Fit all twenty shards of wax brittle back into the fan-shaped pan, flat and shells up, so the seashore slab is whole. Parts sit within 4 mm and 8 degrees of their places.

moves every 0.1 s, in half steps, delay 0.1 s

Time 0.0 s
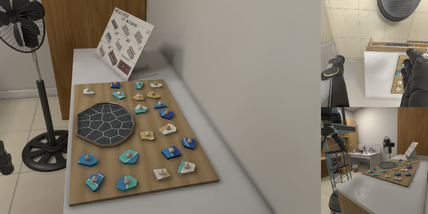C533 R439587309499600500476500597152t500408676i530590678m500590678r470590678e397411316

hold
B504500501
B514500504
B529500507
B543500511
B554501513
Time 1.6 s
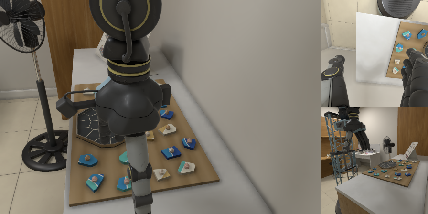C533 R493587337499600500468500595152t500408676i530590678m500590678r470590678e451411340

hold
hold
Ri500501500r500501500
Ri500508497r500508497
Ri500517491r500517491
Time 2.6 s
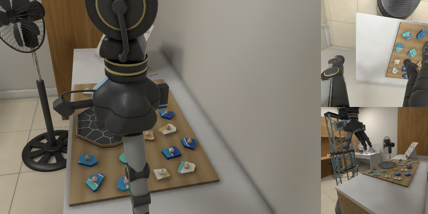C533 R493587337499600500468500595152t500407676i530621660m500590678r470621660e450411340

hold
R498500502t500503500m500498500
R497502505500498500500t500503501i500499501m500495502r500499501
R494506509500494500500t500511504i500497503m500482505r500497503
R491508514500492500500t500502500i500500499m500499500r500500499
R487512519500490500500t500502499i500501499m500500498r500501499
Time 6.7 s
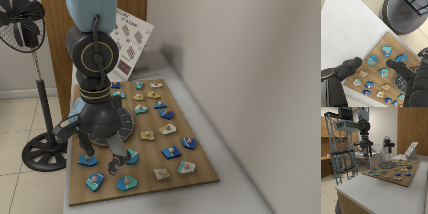C533 R473616367499600500422499563059t500457668i530623659m500539669r470623659e470431369

R486530521500488500500t500504493m500496493
R486532521502488500500t500502496m500496495
R486534521500490500500t500502495m500496497
R486534521500490498500t500504497m500496499
R486538521500488498500t500503499m500495500
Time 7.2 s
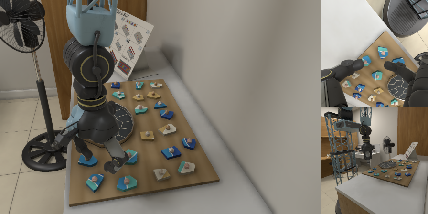C533 R470624372499600500416499555046t500463658i530623659m500533660r470623659e474439378

R486538521500488500500t500506500m500495500
R486540519500488500500t500508501m500495500e515544532
R486540519500488500500m500495500e513544534
R486542521500488500500t500506500m500495500
R487538519500490500500m500495500
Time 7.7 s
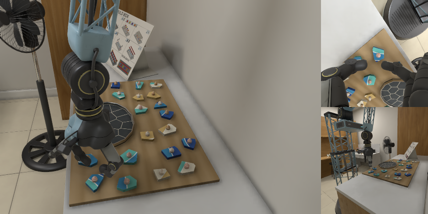C533 R466634377499600500411499545031t500472658i530623659m500525660r470623659e478450388

R489532516500492500500m500495500
R492522510500494500500t500502500m500496500
R495514507500496500500t500503500
R498508502t500504500
Rt500501499i500502498m500498499r500502498
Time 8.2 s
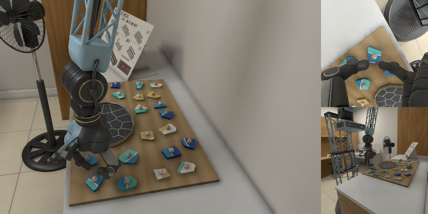C533 R464641381499600500408499540021t500475658i530623659m500520660r470623659e479458395

R500500500t500503498i500499500m500492497r500499500
Rt500501500i500502498m500499500r500502498
Rt500501500m500499500
Rt500501501m500504502
R500504500i500505496r500505496
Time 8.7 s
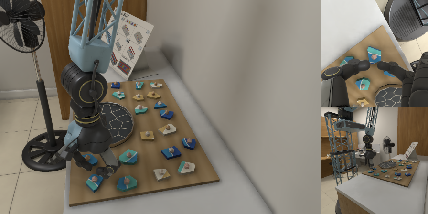C533 R464641381499600500409499540016t500477658i530621661m500516659r470621661e479458395

R500514500i500505496r500505496
R500524500t500501500i500503497m500501500r500503497
R500530500
R498528500t500504500m500496500
R498522500t500505500m500495500
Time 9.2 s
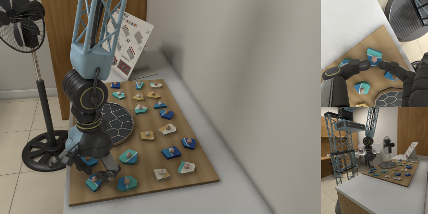C533 R464646381499600500409499540017t500479658i530622659m500519660r470622659e480463396

R500514500t500505500m500495500
Rt500504500m500495500
R500502500t500504500m500495500
Rt500500499i500503497m500498499r500503497
Ri500500499m500497497r500500499
Ri500498501r500498501
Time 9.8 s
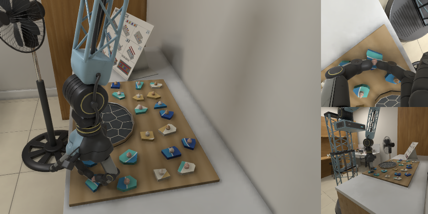C533 R464648381499600500409499540008t500483659i530621660m500514661r470621660e481466397

Ri500498502r500498502
R500496498t500501499m500498499
R500490498
R500482500t500502499i500501499r500501499
R500472500
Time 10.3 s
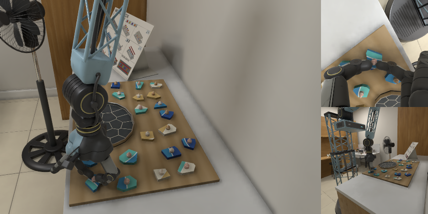C533 R464648381499600500409499540008t500482658i530617664m500514659r470617664e481466397

R502466508500504500500
R504464522500508500500
R509468543500514500500
R513478567500522500500
R517486586500530500500
